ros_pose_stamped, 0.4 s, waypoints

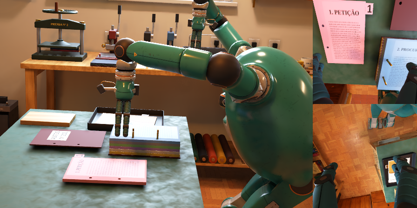R 308 -226 280, 0 0 -100, 0 100 0, 126, tips 0 -75 146, 12 74 147, -12 74 147. L 433 464 122, 0 0 -100, 21 -98 0, 126, tips 0 98 129, 12 -98 132, -12 -98 132. Base. Camera 79 1731 538, 19 -95 -25, -98 -21 5
right_pose: {position: {x: 0.3083, y: -0.2263, z: 0.2804}, orientation: {x: -0.001, y: 1.000, z: 0.001, w: 0.001}}
right_gripper: {position: 0.1261}
right_thumb: {thumb_x: 0.0000, thumb_y: -0.0749, thumb_z: 0.1456}
right_index: {index_x: 0.0115, index_y: 0.0736, index_z: 0.1467}
right_middle: {middle_x: -0.0115, middle_y: 0.0736, middle_z: 0.1467}
left_pose: {position: {x: 0.4334, y: 0.4635, z: 0.1219}, orientation: {x: -0.994, y: -0.105, z: 0.001, w: 0.001}}
left_gripper: {position: 0.1261}
left_thumb: {thumb_x: 0.0000, thumb_y: 0.0984, thumb_z: 0.1292}
left_index: {index_x: 0.0115, index_y: -0.0976, index_z: 0.1316}
left_middle: {middle_x: -0.0115, middle_y: -0.0978, middle_z: 0.1318}
base: {forward: 0.0000, left: 0.0000, turn_left: 0.000}

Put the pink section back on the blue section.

right_pose: {position: {x: 0.3086, y: -0.2260, z: 0.2804}, orientation: {x: -0.001, y: 1.000, z: 0.001, w: 0.001}}
left_pose: {position: {x: 0.4508, y: 0.5456, z: 0.0900}, orientation: {x: -0.994, y: -0.110, z: -0.004, w: 0.000}}
left_thumb: {thumb_x: 0.0000, thumb_y: 0.0984, thumb_z: 0.1293}
left_index: {index_x: 0.0115, index_y: -0.0980, index_z: 0.1312}
left_middle: {middle_x: -0.0115, middle_y: -0.0969, middle_z: 0.1318}
base: {forward: 0.0000, left: 0.0001, turn_left: 0.000}
